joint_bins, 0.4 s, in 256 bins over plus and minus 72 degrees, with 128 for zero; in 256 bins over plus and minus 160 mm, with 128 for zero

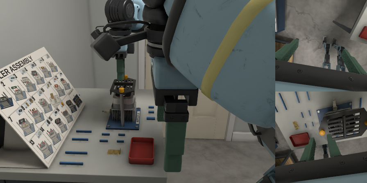R joints 126 36 -82 95 100 -102 62, 515 -179 213, 1 1 -100, -3 -100 -1, 30. L joints 130 57 -71 113 -69 115 -118, 411 287 282, 0 0 -100, 0 -100 0, 110. Torso joints 416. Base. Camera 452 575 471, 1 -92 -39, -100 -1 0

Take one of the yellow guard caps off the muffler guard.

121 130 126 132 123 133 129 70 128 128 128 128 128 128 128 255 128 128 128 128
